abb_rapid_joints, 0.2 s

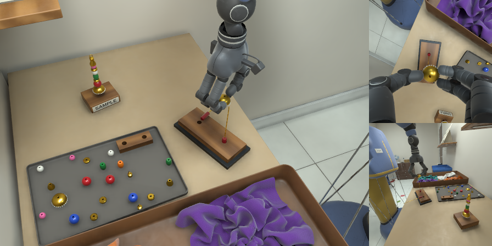R joints 115 38 -116 128 -70 9 136, 601 -165 191, 0 1 -100, 77 64 0, 27, tips 0 -26 159, 15 24 160, -15 24 160. Torso joints 704. Base. Camera 787 453 820, -9 -66 -75, -99 13 1
MoveAbsJ [114.7,38.4,-116.3,127.6,-70.1,8.7,136.4], vmax, fine, tool0;
g_MoveTo 27.2;
Set_thumb [0.0,-25.6,158.9];
Set_index [15.2,24.1,160.1];
Set_middle [-15.2,24.0,160.0];
Set_torso [703.7];
Set_base [0.0,0.0,0.0];

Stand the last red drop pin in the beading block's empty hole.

MoveAbsJ [114.2,38.3,-116.1,128.0,-69.8,8.5,137.0], vmax, fine, tool0;
g_MoveTo 12.4;
Set_thumb [0.0,-23.0,157.6];
Set_index [15.2,21.5,159.2];
Set_middle [-15.2,21.3,159.0];
